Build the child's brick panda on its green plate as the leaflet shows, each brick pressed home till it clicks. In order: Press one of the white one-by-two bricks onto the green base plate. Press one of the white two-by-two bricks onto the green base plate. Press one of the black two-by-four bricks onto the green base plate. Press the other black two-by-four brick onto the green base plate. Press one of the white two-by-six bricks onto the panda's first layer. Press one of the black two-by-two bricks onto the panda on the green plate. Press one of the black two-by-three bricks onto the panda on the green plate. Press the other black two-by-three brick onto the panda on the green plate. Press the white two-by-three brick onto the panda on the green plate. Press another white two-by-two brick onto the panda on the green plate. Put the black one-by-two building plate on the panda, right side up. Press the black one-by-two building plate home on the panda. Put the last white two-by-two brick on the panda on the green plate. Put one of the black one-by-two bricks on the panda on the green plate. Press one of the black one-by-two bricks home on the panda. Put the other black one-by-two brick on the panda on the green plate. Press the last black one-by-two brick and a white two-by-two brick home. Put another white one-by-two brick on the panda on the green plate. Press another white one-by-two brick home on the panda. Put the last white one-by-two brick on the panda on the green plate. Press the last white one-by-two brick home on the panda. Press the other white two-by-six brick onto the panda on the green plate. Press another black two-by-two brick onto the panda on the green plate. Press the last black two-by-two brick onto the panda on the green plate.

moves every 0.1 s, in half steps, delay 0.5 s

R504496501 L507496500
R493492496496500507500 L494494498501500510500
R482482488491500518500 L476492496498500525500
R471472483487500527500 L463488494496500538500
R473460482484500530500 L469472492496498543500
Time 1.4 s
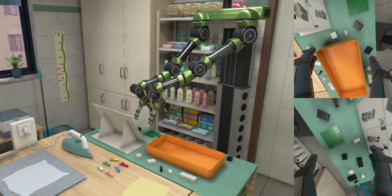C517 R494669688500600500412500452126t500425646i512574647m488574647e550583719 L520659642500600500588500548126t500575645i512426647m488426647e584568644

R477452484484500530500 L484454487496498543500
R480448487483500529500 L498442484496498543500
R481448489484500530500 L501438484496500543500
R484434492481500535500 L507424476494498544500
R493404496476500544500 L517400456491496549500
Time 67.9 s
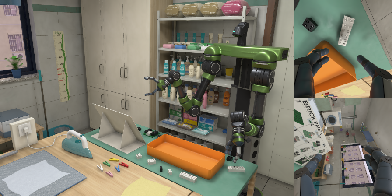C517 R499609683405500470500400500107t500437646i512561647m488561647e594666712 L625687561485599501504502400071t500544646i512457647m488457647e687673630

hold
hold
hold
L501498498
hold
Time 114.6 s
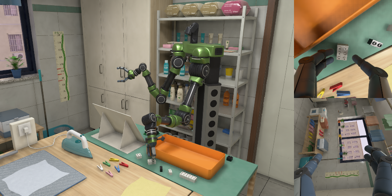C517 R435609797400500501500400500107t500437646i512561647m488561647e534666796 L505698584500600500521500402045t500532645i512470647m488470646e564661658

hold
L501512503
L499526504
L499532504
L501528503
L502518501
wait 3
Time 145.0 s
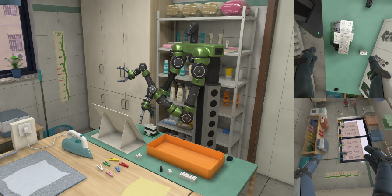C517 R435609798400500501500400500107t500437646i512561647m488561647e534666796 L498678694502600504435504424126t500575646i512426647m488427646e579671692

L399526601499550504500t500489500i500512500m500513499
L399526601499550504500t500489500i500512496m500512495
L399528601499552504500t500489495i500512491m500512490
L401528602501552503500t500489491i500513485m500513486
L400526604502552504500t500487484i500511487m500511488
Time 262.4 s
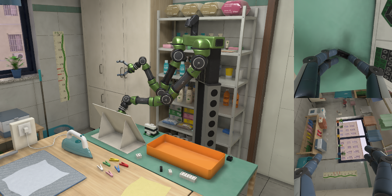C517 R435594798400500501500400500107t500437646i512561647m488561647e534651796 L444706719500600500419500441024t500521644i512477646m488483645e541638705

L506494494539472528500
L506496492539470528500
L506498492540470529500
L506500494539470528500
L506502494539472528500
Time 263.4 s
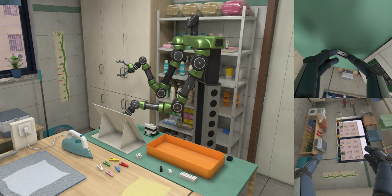C517 R435594798400500501500400500107t500437646i512561647m488561647e534651796 L445703718460584537444510418024t500521644i512477647m488483645e561651696

hold
hold
hold
Li500506498m500501500
Lt500499500i500502500m500501500
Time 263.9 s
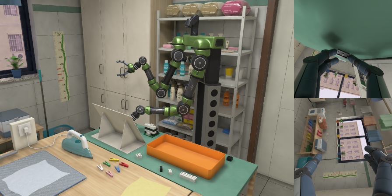C517 R435594798400500501500400500107t500437646i512561647m488561647e534651796 L445704717438563547458523412024t500521644i512477647m488483645e571655693

Lt500501500i500499500m500499500
Lt500502500i500498500m500497500
Lt500504500i500497500m500495500
Lt500504500i500496500m500495500
Lt500510501i500490500m500488501
Lt500510501m500488502
Lt500509501
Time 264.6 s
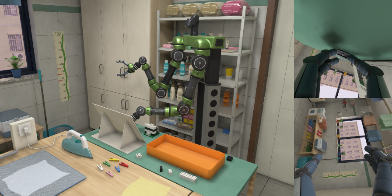C517 R435594798400500501500400500107t500437646i512561647m488561647e534651796 L445705717436561547458523412024t500521644i512477647m488483645e573655693

Lt500508501m500494501
Lt500507501
Lt500507501
hold
hold
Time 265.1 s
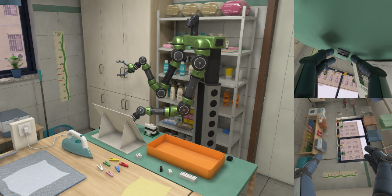C517 R435594798400500501500400500107t500437646i512561647m488561647e534651796 L445704718436561547458523412042t500529645i512468647m488472646e573655693

Lt500506501
hold
Lt500506500
hold
L503504499501500498500t500505500
hold
L504500498
L502490497t500503501
L502474497
L501460498t500500501
L503456499t500497500
L502468501t500496499
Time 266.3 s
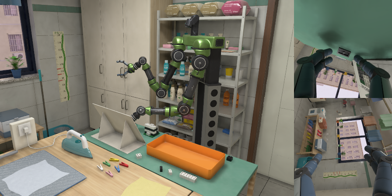C517 R435594798400500501500400500107t500437646i512561647m488561647e534651796 L445704718436561547458523412053t500536645i512466647m488467647e573655693

L502484501
hold
hold
hold
hold
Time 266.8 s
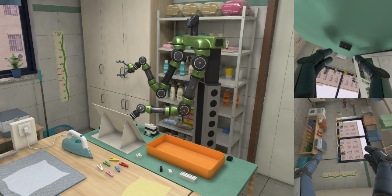C517 R435594798400500501500400500107t500437646i512561647m488561647e534651796 L445699717436561547458524412055t500538646i512466647m488467647e573655693

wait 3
L501482498
L501466498
L503454499
L504452501
L504466501
hold
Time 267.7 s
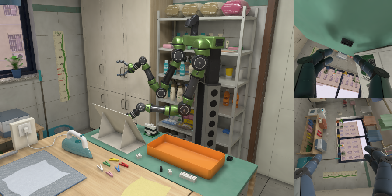C517 R435594798400500501500400500107t500437646i512561647m488561647e534651796 L445697718437561547458524412052t500535645i512466647m488467647e573655693

L501494498
hold
hold
hold
hold
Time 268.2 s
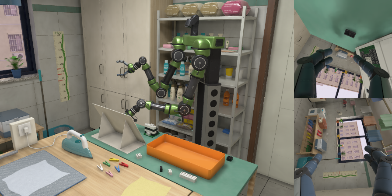C517 R435594798400500501500400500107t500437646i512561647m488561647e534651796 L445689718436561547458524412052t500535645i512466647m488467647e573655693

B502498496
B506493483
B512486466
B517479451
B521474441
B522473437
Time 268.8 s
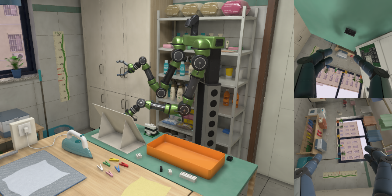C517 R435594798400500501500400500107t500437646i512561647m488561647e534651796 L445688717437561547458524412052t500535645i512466647m488467647e573655693

B521474439
B518477447
B514483460
B508491477
hold
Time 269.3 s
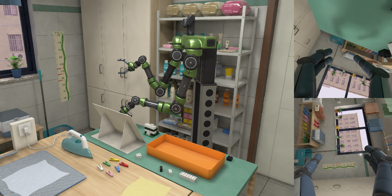C517 R435594827401500515500400500107t500437646i512561647m488561647e533651813 L434688747444561556446524419052t500535645i512466647m488467647e557655704

hold
hold
hold
hold
hold
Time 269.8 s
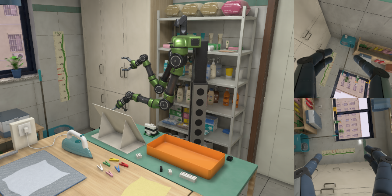C517 R441594866405500532500400500107t500437646i512561647m488561647e535651832 L426688786454562564433523429052t500535645i512466647m488467647e540655722

hold
hold
hold
hold
hold
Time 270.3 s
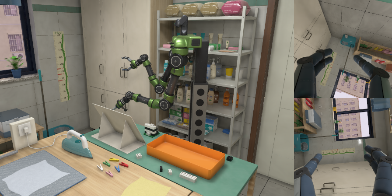C517 R441594864405500532500400500107t500437646i512561647m488561647e535651832 L426688785454561564433524430052t500535645i512466647m488467647e540655722

hold
L502502472489502498500t500498500i500502500m500502500
L503506442476504496500t500491499i500508499m500507499
L507508406462506492500t500497500i500503500m500503500
L511508382453508488500t500489497i500509498m500509498
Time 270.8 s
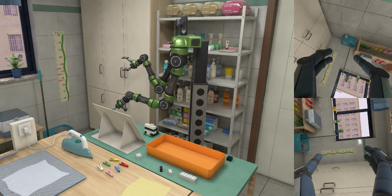C517 R441594864405500532500400500107t500437646i512561647m488561647e535651832 L426688785454561564433524430052t500535645i512466647m488467647e540655722

L519508371447510482500t500502500i500499500m500498500
L525504365447510479500t500503501
L533500364449510476500
L541496364453510473500m500498501
L548494366455512470500
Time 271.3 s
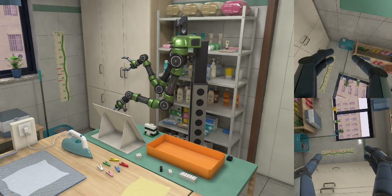C517 R441594865405500532500400500107t500437646i512561647m488561647e535651832 L426689776457570557432517429042t500530645i512470646m488471646e540655720

L553494370458512469500
L558502377461514469500
L557516389465512469500
L543534421475508476500
L528546454486504486500
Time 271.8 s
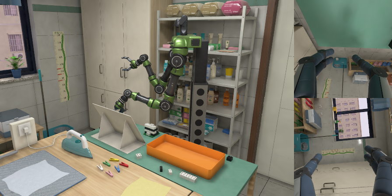C517 R441594864405500532500400500107t500437646i512561647m488561647e535651832 L432691746474592528428501431045t500532646i512470646m488469646e541656717

L515538481
hold
hold
hold
hold
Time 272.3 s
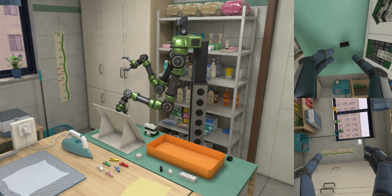C517 R441594864405500532500400500107t500437646i512561647m488561647e535651832 L444693720497600503422499438045t500532646i512470646m488469647e543656714

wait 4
L497494501500480500500
L492490504500458500500
L488486507500432500500
L487490508498420499500
L488498507498426499500
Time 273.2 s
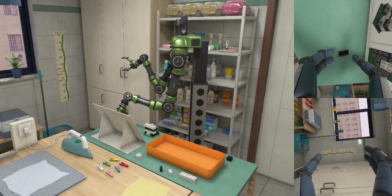C517 R441594864405500532500400500107t500437646i512561647m488561647e535651832 L446698718500600500421500438045t500532646i512470646m488469647e544657714

L492510504498444499500
L496512502500468500500
L502506501500486500500
hold
hold
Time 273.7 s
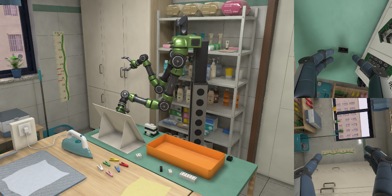C517 R441594864405500532500400500107t500437646i512561647m488561647e535651832 L444696719500600500453500412045t500532646i512470646m488469647e537655716

hold
hold
hold
hold
hold
hold
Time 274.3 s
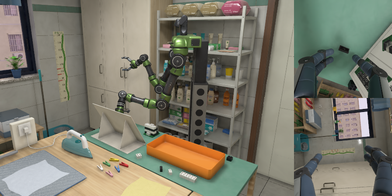C517 R441594864405500532500400500107t500437646i512561647m488561647e535651832 L443698720500600500471500404045t500532646i512470646m488469647e532653717

L500516500
L502534501
L503542499
L503536499
L501520498
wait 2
L503500499
hold
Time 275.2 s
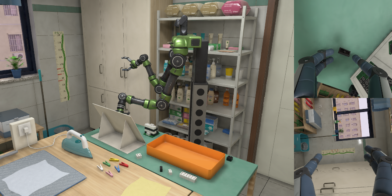C517 R441594864405500532500400500107t500437646i512561647m488561647e535651832 L443704720501600500471500404045t500532646i512470646m488469647e532653717

Lt500496500i500504500m500504500
Lt500488500i500511500m500512500
Lt500496499i500502499m500503499
Lt500493498i500505499m500506499
Lt500492498i500506499m500507499
Lm500507499
hold
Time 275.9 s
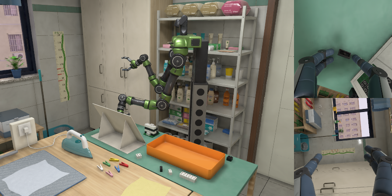C517 R441594864405500532500400500107t500437646i512561647m488561647e535651832 L443706720500600500471500404043t500530646i512471646m488470647e533653717

Lt500495499i500507499m500503499
Lm500502500
Li500508498m500502500
L501498498501498503500t500495499
L501494498506498509500
